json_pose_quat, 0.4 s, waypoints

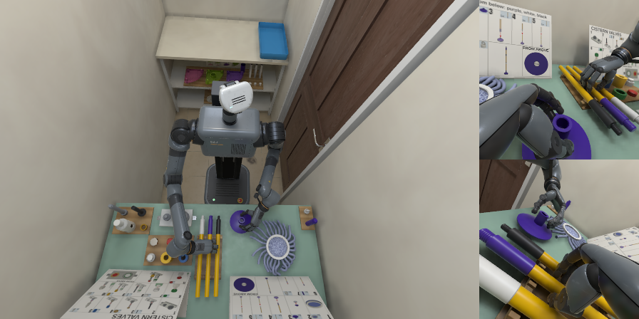R 553 -82 858, 0 18 -98, -3 98 18, 25, tips 16 26 123, 25 67 124, 6 68 124, -14 68 121. L 423 93 876, 1 -72 -69, -100 0 -1, 46, tips 17 -16 124, 26 -78 125, 6 -79 124, -15 -79 121. Base. Camera 616 6 2051, -44 5 -90, -1 100 6
{"right": {"position": [0.553, -0.082, 0.858], "rotation": [0.000, -0.015, 0.996, 0.090], "gripper": 0.025, "thumb": [0.016, 0.026, 0.123], "index": [0.025, 0.067, 0.124], "middle": [0.006, 0.068, 0.124], "ring": [-0.014, 0.068, 0.121]}, "left": {"position": [0.423, 0.093, 0.876], "rotation": [0.272, 0.650, -0.652, 0.280], "gripper": 0.046, "thumb": [0.017, -0.016, 0.124], "index": [0.026, -0.078, 0.125], "middle": [0.006, -0.079, 0.124], "ring": [-0.015, -0.079, 0.121]}, "base": [0.000, 0.000, 0.000]}

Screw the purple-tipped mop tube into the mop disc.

{"right": {"position": [0.552, -0.082, 0.856], "rotation": [-0.002, -0.015, 0.996, 0.087], "gripper": 0.019, "index": [0.025, 0.062, 0.124], "middle": [0.006, 0.063, 0.124], "ring": [-0.014, 0.060, 0.121]}, "left": {"position": [0.423, 0.093, 0.875], "rotation": [0.274, 0.651, -0.651, 0.279], "gripper": 0.035, "thumb": [0.017, -0.022, 0.124], "index": [0.026, -0.072, 0.125], "middle": [0.006, -0.072, 0.124], "ring": [-0.015, -0.074, 0.121]}, "base": [0.000, 0.000, 0.001]}
